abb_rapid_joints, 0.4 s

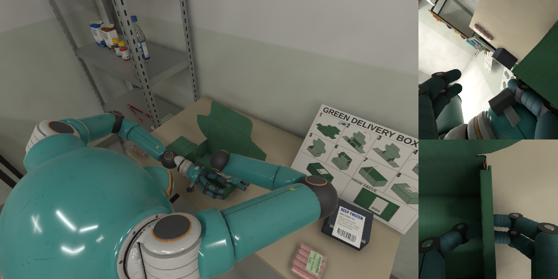R joints 81 47 -88 118 -134 77 12, 436 -105 810, 40 -3 -92, -8 -100 0, 5, tips 0 -12 130, 12 11 131, -12 10 129. L joints 58 44 -82 117 -48 -8 44, 333 -115 898, 16 -97 -17, 81 23 -54, 66, tips 0 37 145, 12 -46 146, -12 -46 147. Torso joints 470. Base. Camera -14 -390 1573, 53 49 -70, 63 -78 -7
T_ROB_R: MoveAbsJ [80.8,47.5,-88.4,118.4,-133.6,77.3,11.6], vmax, fine, tool0;
T_ROB_R: g_MoveTo 5.4;
T_ROB_R: Set_thumb [0.0,-12.2,129.7];
T_ROB_R: Set_index [11.5,10.8,131.1];
T_ROB_R: Set_middle [-11.5,9.6,129.0];
T_ROB_L: MoveAbsJ [58.4,44.2,-81.5,117.2,-48.2,-8.0,44.1], vmax, fine, tool0;
T_ROB_L: g_MoveTo 65.9;
T_ROB_L: Set_thumb [0.0,36.9,145.1];
T_ROB_L: Set_index [11.5,-46.3,146.2];
T_ROB_L: Set_middle [-11.5,-46.1,146.5];
Set_torso [470.2];
Set_base [0.0,0.0,0.0];

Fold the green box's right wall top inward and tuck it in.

T_ROB_R: MoveAbsJ [81.2,47.6,-88.2,118.6,-133.5,77.5,11.6], vmax, fine, tool0;
T_ROB_R: g_MoveTo 7.7;
T_ROB_R: Set_thumb [0.0,-14.0,130.0];
T_ROB_R: Set_index [11.5,12.3,131.2];
T_ROB_R: Set_middle [-11.5,11.2,129.1];
T_ROB_L: MoveAbsJ [58.2,44.5,-81.1,117.0,-46.8,-6.6,45.8], vmax, fine, tool0;
T_ROB_L: g_MoveTo 99.5;
T_ROB_L: Set_thumb [0.0,71.0,141.7];
T_ROB_L: Set_index [11.5,-46.2,146.2];
T_ROB_L: Set_middle [-11.5,-46.1,146.6];
Set_torso [468.6];
